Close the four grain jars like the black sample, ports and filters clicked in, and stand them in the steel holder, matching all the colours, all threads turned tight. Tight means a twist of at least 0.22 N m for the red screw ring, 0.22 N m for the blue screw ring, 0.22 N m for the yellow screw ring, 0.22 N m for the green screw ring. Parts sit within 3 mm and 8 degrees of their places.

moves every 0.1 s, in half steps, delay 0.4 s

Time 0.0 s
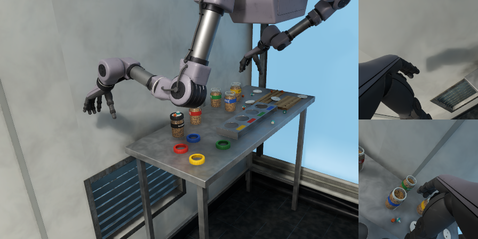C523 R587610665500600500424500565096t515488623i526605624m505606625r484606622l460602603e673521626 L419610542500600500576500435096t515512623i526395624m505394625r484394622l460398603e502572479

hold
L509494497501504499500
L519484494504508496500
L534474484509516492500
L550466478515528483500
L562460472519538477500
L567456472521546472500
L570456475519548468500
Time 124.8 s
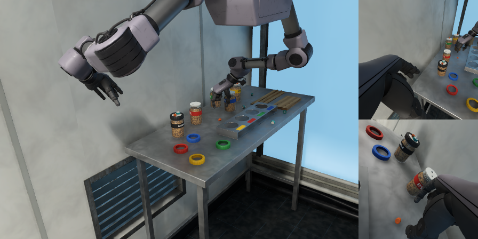C523 R544645639495599513401497484026t515518624i523574626m505543574r489540566l473538559e622572583 L438589524549587508516500401096t515512623i526395624m505394625r484394622l460398603e465531433

R506514500508474506500t500499500i500499500
R506516500508472506500t500501500i500499500
R506518497508472506500i500498500
R504520499510470507500t501508499i500492498m500500498r500500498l500500499
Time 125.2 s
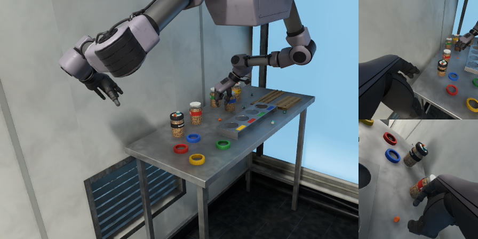C523 R545644639489598518406495467014t515526624i522566626m505543574r489540566l473538559e625570586 L438589523549587508516500401096t515512623i526395624m505394625r484394622l460398603e465531433

R504520499508470509500t500501500i500501500m500500499r500500501l500500501
R503520500507470510500t500501500i500503500m500500501r500500501
R503520500507470510500m500500501r500500501l500500501
R503522500507470510500
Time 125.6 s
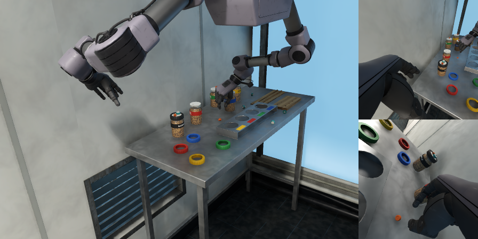C523 R546648639480596521415494447011t515527624i522562625m505543574r489540566l473538559e625570590 L438589523549587508516500401096t515512623i526395624m505394625r484394622l460398603e465531433

R503522500507470510500
R503522500505472509500
R504522502505474509500
R501520501504476507500
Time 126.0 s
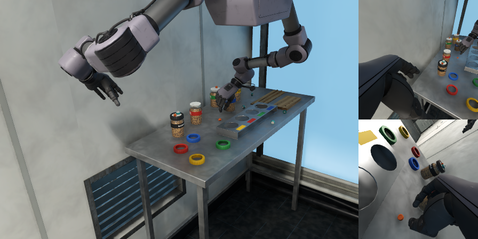C523 R546652639468593521429491430011t515528624i522565625m505543574r489540566l473538560e622570594 L438589524549587508516500401096t515512623i526395624m505394625r484394622l460398603e465531433

R501516501503482506500
R500510500501490504500
R501506499500496500500
R500502500500498500500
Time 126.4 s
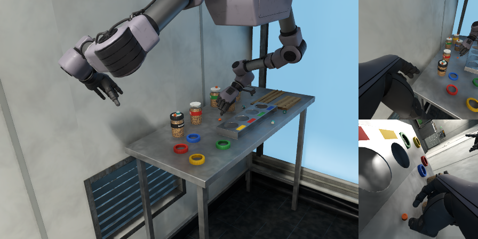C523 R546657639459589517445490417011t515528624i522565625m505544574r489540566l473538560e618571598 L438589524549587508516500401096t515512623i526395624m505394625r484394622l460398603e465531433

hold
hold
hold
R499506501500502497500
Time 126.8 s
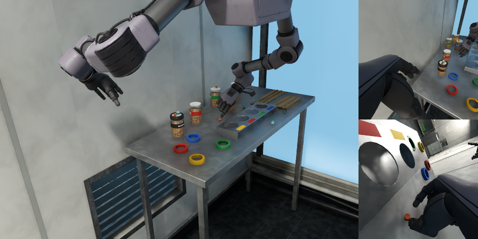C523 R546658638456589515449490414011t515528624i522565625m505544574r489540566l473538560e616572599 L438589523549587508516500401096t515512623i526395624m505394625r484394622l460398603e465531433

R496510501499504496500
R491514503497506494500
R490516504497506494500
R490518504499506493500
R491518503
